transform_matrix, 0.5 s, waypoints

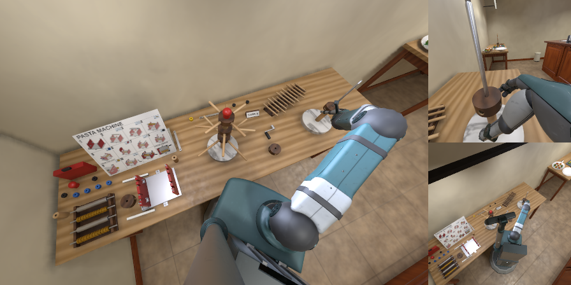R 801 -185 1012, 61 35 -71, 50 -87 0, 85, tips 16 -3 125, 24 98 125, 6 96 125. Base. Camera -5 200 1737, 38 19 -90, 45 -89 0
matrix: 0.614 0.501 0.610 0.801 0.354 -0.866 0.355 -0.185 0.705 -0.002 -0.709 1.012; gripper: 0.085; thumb: 0.016 -0.003 0.125; index: 0.024 0.098 0.125; middle: 0.006 0.096 0.125
base: 0.000 0.000 0.000

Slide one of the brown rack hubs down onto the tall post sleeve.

matrix: 0.613 0.506 0.607 0.811 0.357 -0.863 0.358 -0.183 0.705 -0.003 -0.709 1.012; gripper: 0.084; index: 0.024 0.096 0.126
